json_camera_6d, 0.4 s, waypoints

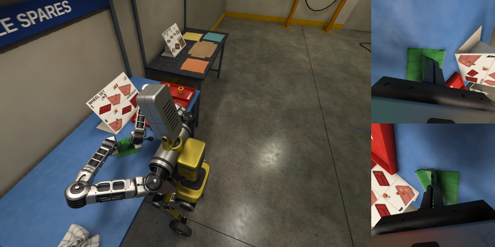R -340 124 1154, -35 21 91, 28 95 -11, 4. L -457 154 1125, -19 17 97, -29 -95 11, 2. Base. Camera 1005, 0 -68 -74
{"right": {"position": [-0.340, 0.124, 1.154], "rotation": [0.892, -0.219, 0.396, 0.285, 0.952, -0.114], "gripper": 0.004}, "left": {"position": [-0.457, 0.154, 1.125], "rotation": [-0.938, 0.257, -0.234, -0.287, -0.952, 0.108], "gripper": 0.002}, "base": [0.000, 0.000, 0.000]}

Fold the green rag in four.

{"right": {"position": [-0.334, 0.156, 1.164], "rotation": [0.890, -0.232, 0.393, 0.278, 0.959, -0.063], "gripper": 0.006}, "left": {"position": [-0.450, 0.187, 1.134], "rotation": [-0.936, 0.262, -0.234, -0.284, -0.957, 0.062], "gripper": 0.000}, "base": [0.000, 0.000, 0.000]}
